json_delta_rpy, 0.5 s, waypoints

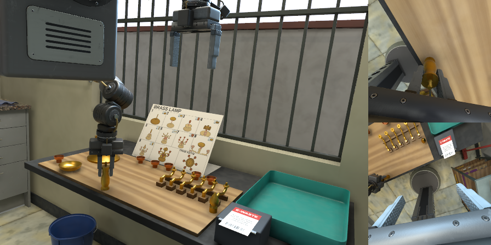R 350 -164 466, 0 0 -100, 0 -100 0, 110. L 343 185 74, 0 0 -100, 86 -51 0, 26. Camera -145 -592 437, 74 65 -18, 67 -74 8

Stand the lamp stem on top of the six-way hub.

{"right": {"position": {"x": -0.1, "y": 0.0, "z": 0.1}}, "left": {"position": {"x": 0.2, "y": 11.1, "z": 25.7}, "rotation": {"roll": -0.4, "pitch": -0.2, "yaw": -0.3}, "grip": 0.00}}
